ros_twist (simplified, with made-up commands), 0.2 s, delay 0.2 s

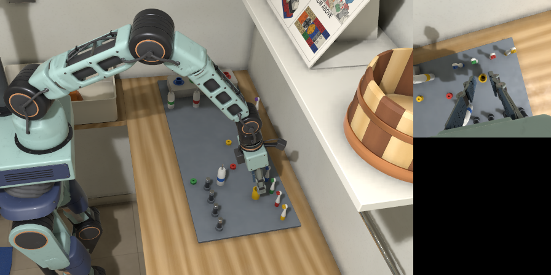R 628 -116 83, 26 1 -97, 1 -100 -1, 37. Base. Camera 204 -951 1132, 20 69 -69, 97 -22 6

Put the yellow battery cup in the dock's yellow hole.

twist: {linear: {x: -0.001, y: 0.001, z: -0.030}, angular: {x: 0.00, y: 0.00, z: 0.00}}
gripper: {position: 0.037}
cmd_vel: {linear: {x: 0.000, y: 0.000}, angular: {z: 0.00}}
